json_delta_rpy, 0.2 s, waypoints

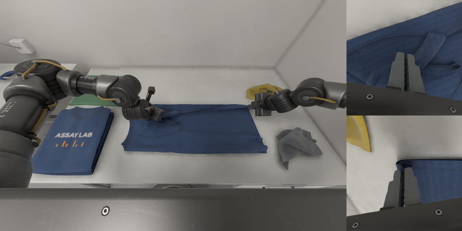R 565 -430 803, 54 0 -84, -84 0 -54, 4. L 512 71 836, 57 -28 -77, -53 -85 -8, 3. Base. Head 0 55. Camera 122 0 1352, 57 0 -82, 0 -100 0

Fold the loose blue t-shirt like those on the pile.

{"right": {"position": {"x": -4.4, "y": -0.5, "z": -5.2}, "rotation": {"roll": 0.0, "pitch": -2.7, "yaw": 0.0}, "grip": 0.00}, "left": {"position": {"x": -16.5, "y": 0.3, "z": -16.0}, "rotation": {"roll": 0.0, "pitch": -0.4, "yaw": 0.0}, "grip": 0.00}, "base": {"forward": 0.2, "left": 0.0, "turn_left": 0.0}, "head": {"pan": 0.1, "tilt": 0.0}}
